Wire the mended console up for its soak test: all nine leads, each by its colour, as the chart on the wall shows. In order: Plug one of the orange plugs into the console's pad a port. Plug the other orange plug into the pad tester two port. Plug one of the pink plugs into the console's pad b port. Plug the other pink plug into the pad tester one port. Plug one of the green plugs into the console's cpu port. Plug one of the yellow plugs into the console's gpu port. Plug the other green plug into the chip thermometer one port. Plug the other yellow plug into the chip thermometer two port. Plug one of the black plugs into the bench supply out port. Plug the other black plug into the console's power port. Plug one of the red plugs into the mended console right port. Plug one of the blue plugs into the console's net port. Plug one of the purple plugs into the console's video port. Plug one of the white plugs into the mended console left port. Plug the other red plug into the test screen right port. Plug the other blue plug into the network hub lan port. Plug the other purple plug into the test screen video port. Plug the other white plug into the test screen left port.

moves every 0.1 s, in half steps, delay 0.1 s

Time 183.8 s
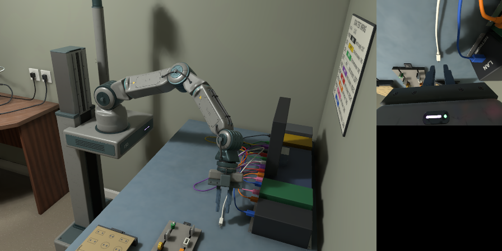C525 R526666437491587451598500482021e491584536

R500522500496506501500
R501544502493508503500
R501552502496506501500
R500540502498504500500
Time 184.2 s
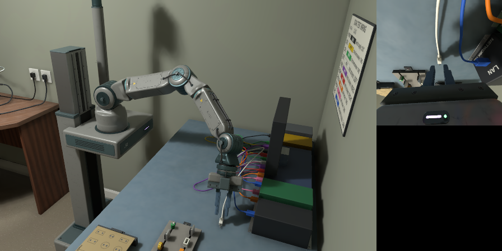C525 R526672437489585449598500478021e493589537

R498524500500502500500
R502508500500500500479
hold
hold
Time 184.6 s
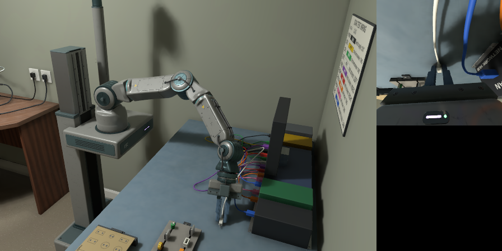C525 R526676437488585449597500477011e494591537

hold
R500496500
R501472504
R503442507500498500500
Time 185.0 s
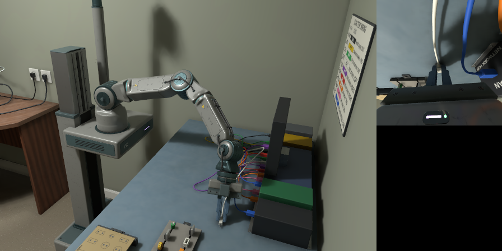C525 R526674437488585449597500477011e493590538

R504406511500496500500
R505384514500494500500
R513374524500490500500
R519382539500482502500
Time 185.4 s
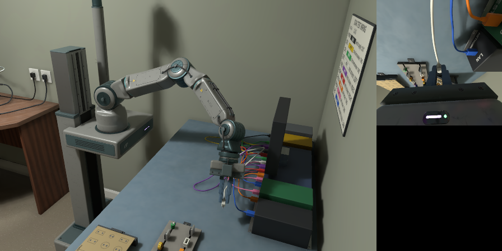C525 R528651441491585448598499482011e489576542

R533414571501466502500
R546448603502454500500
R554474621500448500500
R555486626500446500500
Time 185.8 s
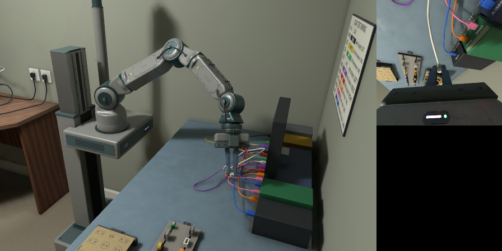C525 R536638460506585448599500512011e483559556

R555490626502446500500
R552490627502444499500
R554490628502444499500
R552490629502444500500
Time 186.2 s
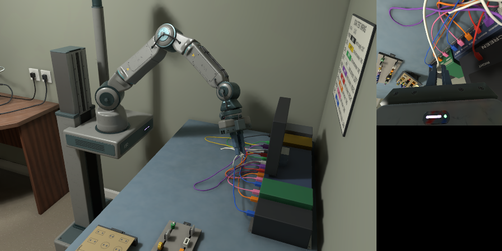C525 R547637484524586454588500547011e476550564

R552490629502446500500
R552490629502446500500
R552492627502446500500
R554500620502448500500
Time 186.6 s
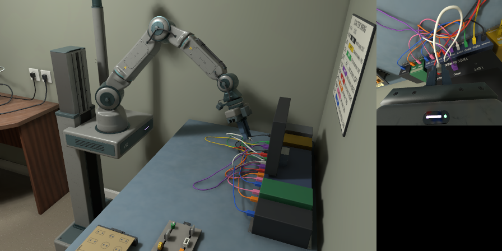C525 R560635514540586470559501581011e468542568

R558518594502456500500
R561538564502468500500
R554548531502482499500
R539544507500492498500
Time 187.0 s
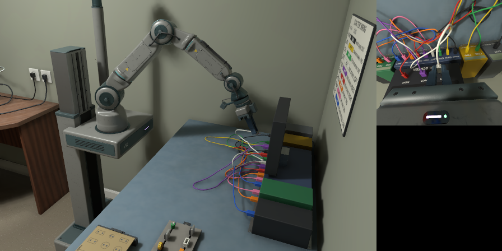C525 R572641529546587481538500593011e473547566

R519526496
hold
hold
hold
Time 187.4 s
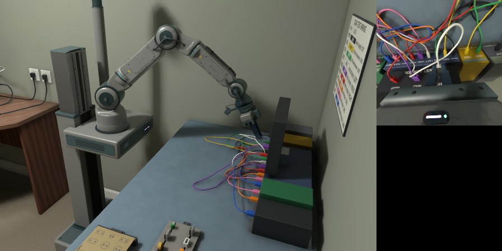C525 R575645529547586481537500593011e476550565

hold
R514498491500498500500
R526498484498498500500
R527500482498498500500
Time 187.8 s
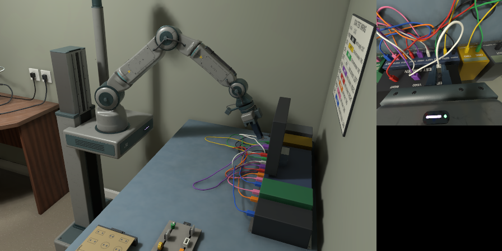C525 R577645527547586481536501593011e477551563

R519500488
R514498493
R516498493
R520500492
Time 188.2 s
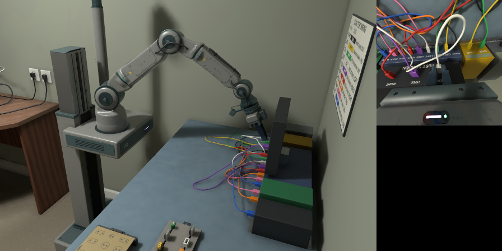C525 R580644526547586481535501594011e479553562

R523502491499500498500
R523502491
R525502489
R523502491499500496500
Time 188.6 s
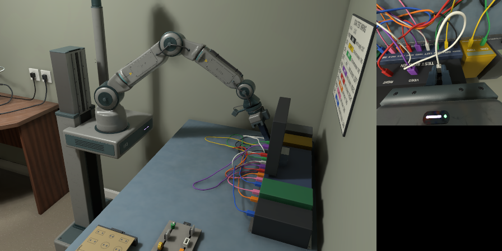C525 R583644525547586481535502594011e481556562

R518502494499500496500
R509502496
R500502500500500498500
R498502500500500500500
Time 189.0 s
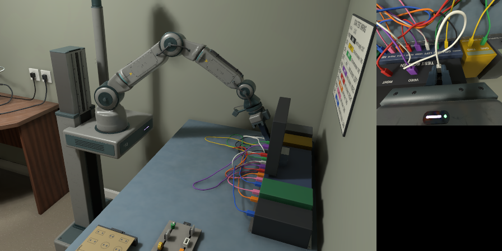C525 R583644524547586481535501594011e481556562

hold
hold
R500502500500500500510
R500502500500500500507
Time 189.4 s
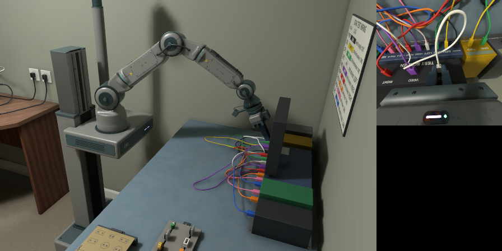C525 R583644524548586481535501594021e481555562

R500500500
hold
R493488503e496494509
R486468505
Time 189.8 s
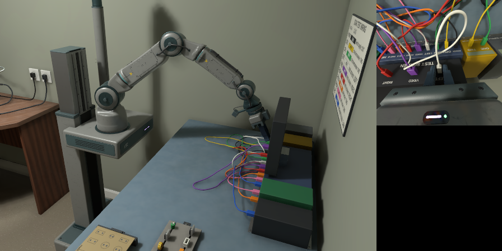C525 R583644524547586481535501594018e480555562

R468450513500500500504
R446442520
R426448528500500502511
R412462535501500502500
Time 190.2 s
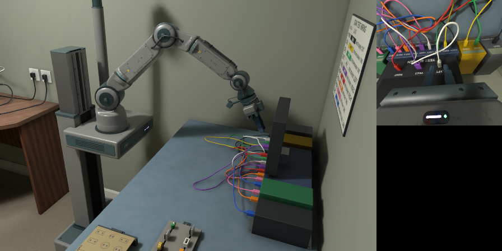C525 R572633529548586481535501594033e470544566

R405478537501500502512
R403488535
R417494532502500500505
R437498524
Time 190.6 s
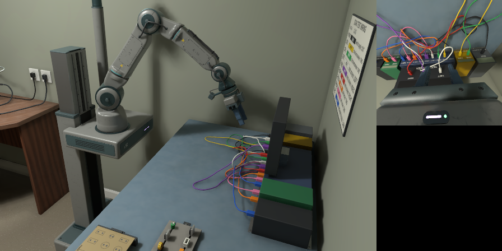C525 R553629536547586482535500594050e454533570

R462500514
R484500507
hold
hold
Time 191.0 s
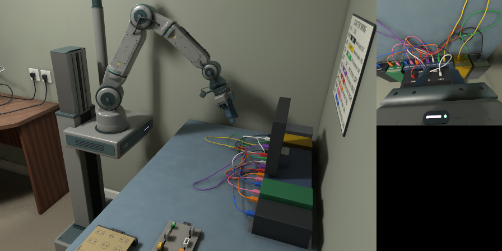C525 R548629538547586482535500594050e450531571

hold
hold
hold
hold
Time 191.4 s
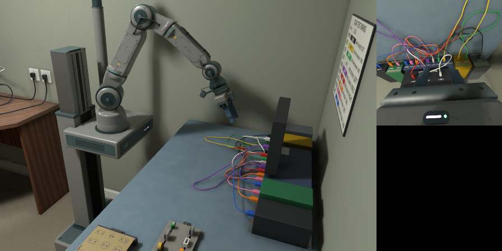C525 R548629538547586482535500594050e450531571

hold
hold
hold
hold
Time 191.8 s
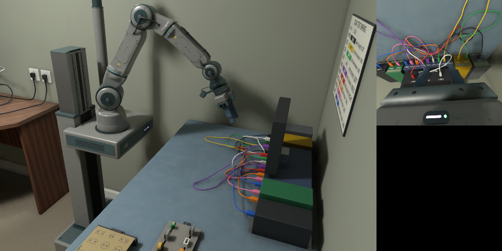C525 R548629538547586482535500594050e450531571

done
